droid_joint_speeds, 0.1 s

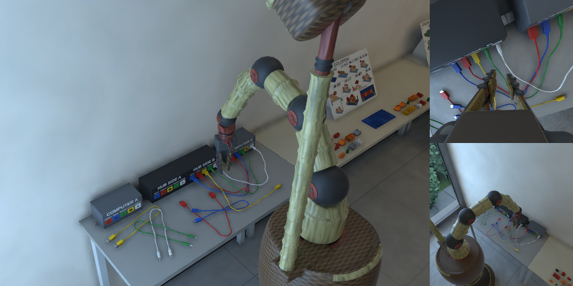R joints 7 40 32 76 0 31 8, 656 -75 87, 1 0 -100, -26 -97 0, 26. Torso joints 344. Base. Camera -592 879 1423, 65 -46 -61, -57 -82 3

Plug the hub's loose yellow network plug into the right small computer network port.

[0.21, -0.18, 0.12, 0.23, 0.01, -0.18, 0.48, 0.79, 0.000, 0.000, 0.000, 0.00]
